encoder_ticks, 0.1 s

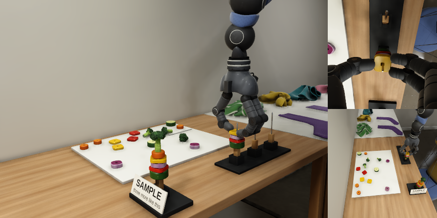R joints 121 35 -117 135 -67 11 27, 547 -136 97, 2 -1 -100, -94 35 -2, 26, tips 0 -25 158, 15 24 160, -15 24 160. Torso joints 627. Camera 291 642 349, 52 -82 -21, -85 -53 -4
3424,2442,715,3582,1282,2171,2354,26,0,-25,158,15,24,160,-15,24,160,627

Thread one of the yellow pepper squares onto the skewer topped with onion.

3424,2442,715,3583,1282,2171,2354,29,0,-27,158,15,26,160,-15,26,160,627
